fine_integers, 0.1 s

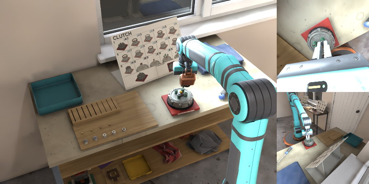R 598 -299 115, 0 0 -100, -66 -75 0, 9. Camera -161 671 1103, 57 -50 -65, -68 -74 -2
59755,-29922,11527,29415,-10993,49,863

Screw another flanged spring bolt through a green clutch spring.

59693,-29875,11336,29415,-10992,49,0
